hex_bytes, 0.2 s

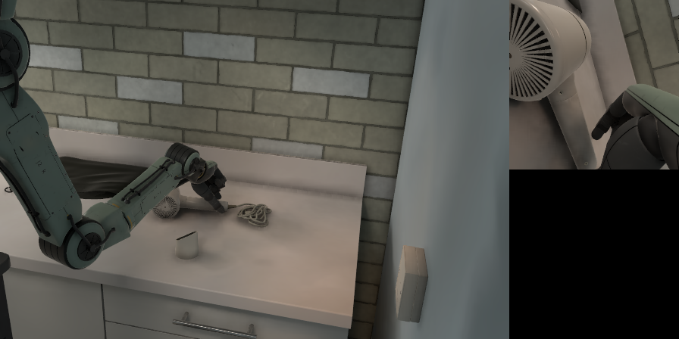R -76 635 1341, 52 83 20, -18 -13 98, 31, tips 19 21 149, 20 90 150, 8 52 90, -13 48 80. Camera 671, 2 37 93, 100 -4 0

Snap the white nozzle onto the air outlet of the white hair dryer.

8167FA86E800800800BB6800800800800800800800800800800800800
